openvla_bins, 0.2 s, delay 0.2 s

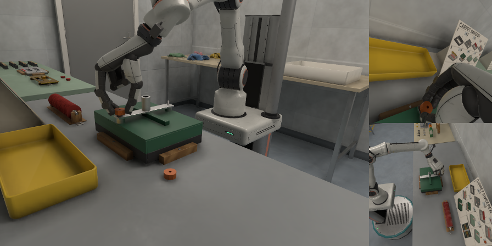R -176 -43 683, -3 93 37, -100 -5 5, 19, tips 22 45 176, 34 88 178, 9 84 178, -14 59 80, -31 59 73. Camera 1145, 4 -93 -35

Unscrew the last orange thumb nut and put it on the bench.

128 128 128 131 81 110 9 128 128 128 128 128 128 128 128 128 128 128 128 128 128 128
